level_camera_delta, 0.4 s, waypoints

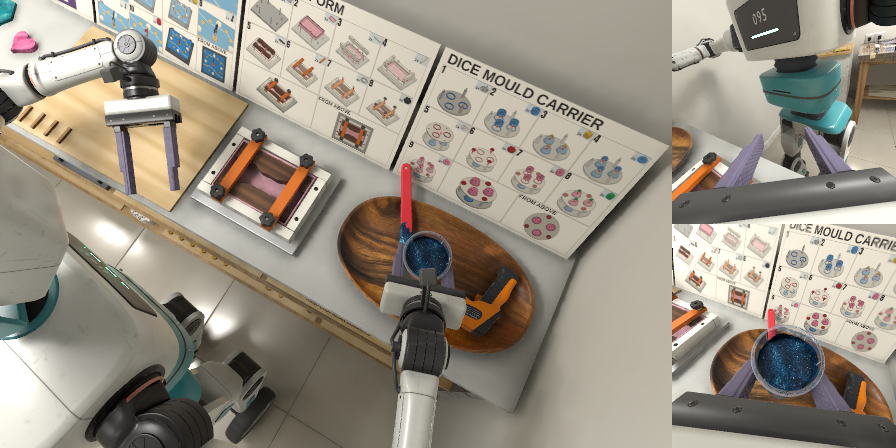R 163 839 229, 16 67 72, 97 0 -22, 72. L -353 816 362, 9 40 -91, -100 7 -7, 75. Base. Camera 962, 0 94 33, 100 0 0

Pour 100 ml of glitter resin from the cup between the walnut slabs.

R437493529500490500492 L500500500 B500500500
